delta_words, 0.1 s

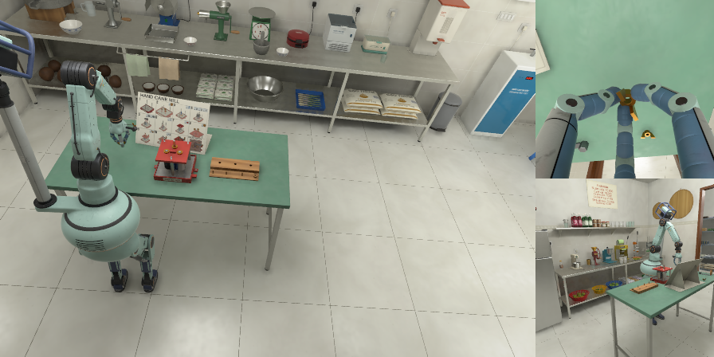R -642 1292 1391, -1 100 0, -62 -1 -78, 12, tips 0 -12 146, 15 8 146, -12 7 146. Base. Camera 1437, 8 73 68, 99 -11 0

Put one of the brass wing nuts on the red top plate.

R right 56 up 17 away 13 cw 6 tipright 1 close 12t500507497i488494494m512495494 B500500500
